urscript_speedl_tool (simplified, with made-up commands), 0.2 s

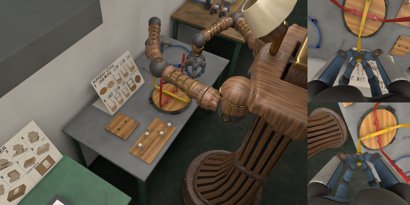R 272 1256 1335, 0 100 0, 12 0 99, 10, tips 0 -11 177, 13 0 178, 1 19 179, -16 -1 178. L 15 1257 1510, 1 100 0, 44 -1 -90, 10, tips 0 15 179, 14 1 179, 1 -15 178, -16 0 178. Base. Camera 1579, 1 75 66, 100 -1 0

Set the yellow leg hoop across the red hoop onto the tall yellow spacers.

right: speedl(in_tool([0.000, 0.000, 0.000, 0.00, 0.00, 0.00]), a=5)
right: rq_move(255)
right: set_thumb([0.000, -0.045, 0.024])
right: set_index([0.086, -0.014, 0.049])
right: set_middle([0.046, 0.150, 0.095])
right: set_ring([-0.134, -0.050, 0.084])
left: speedl(in_tool([-0.001, 0.001, 0.004, 0.00, 0.00, 0.00]), a=5)
left: rq_move(255)
left: set_thumb([0.000, 0.086, 0.050])
left: set_index([0.120, 0.014, 0.070])
left: set_middle([0.015, -0.111, 0.065])
left: set_ring([-0.121, -0.020, 0.070])
set_base([0.000, 0.000, 0.00])
